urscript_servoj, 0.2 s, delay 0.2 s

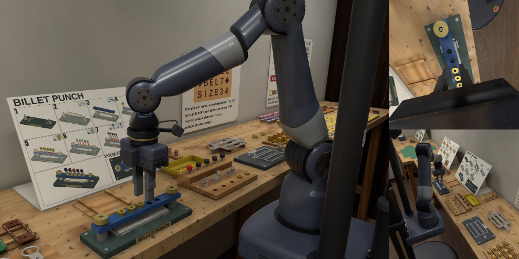R joints -56 27 90 0 63 -35, 298 351 82, 0 0 -100, -100 -2 0, 27. Torso joints 451. Base. Camera -239 779 413, 65 -72 -26, -74 -68 3
servoj([-0.9745, 0.4648, 1.5766, -0.0018, 1.0981, -0.6118])
rq_move(193)
set_torso([0.451])
set_base([0.000, 0.000, 0.0000])

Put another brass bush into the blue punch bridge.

servoj([-0.8415, 0.2809, 1.8062, -0.0019, 1.0536, -0.7440])
set_base([0.000, 0.000, -0.0002])
